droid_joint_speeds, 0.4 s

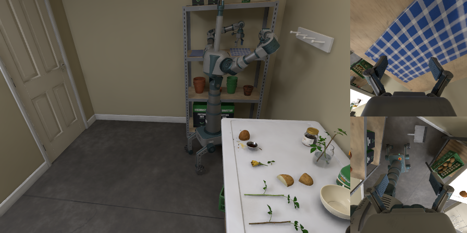R joints 151 49 -112 120 -47 94 -115, 329 -196 1169, -1 0 -100, 0 -100 0, 96. L joints 145 56 -122 86 -64 105 -41, 466 398 1175, -2 0 -100, 91 40 -1, 96. Torso joints 320. Base. Camera -821 -1703 1650, 20 85 -49, 96 -26 -6

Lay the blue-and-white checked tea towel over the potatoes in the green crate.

[0.00, 0.00, 0.00, 0.00, 0.00, 0.00, 0.00, 0.00, -0.14, -0.05, -0.08, -0.39, -0.10, -0.06, 0.32, 0.00, 0.000, 0.000, 0.000, 0.000]
